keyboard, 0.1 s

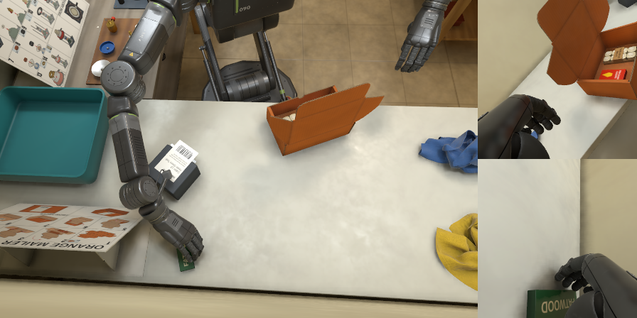R -199 933 120, -12 91 -39, 93 -3 -35, 71, tips 15 4 124, 21 92 125, 4 90 125, -13 92 122, -27 90 109. L 444 775 629, -3 100 -8, 36 9 93, 66, tips 15 -6 124, 21 -87 125, 4 -87 125, -12 -88 122, -28 -90 109. Base. Camera 1709, -4 93 38, 100 4 0

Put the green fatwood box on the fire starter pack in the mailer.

R> x9 thumb 0 1 0 index 0 -2 0 middle 0 -2 0 ring 0 -1 0 little 0 -1 0
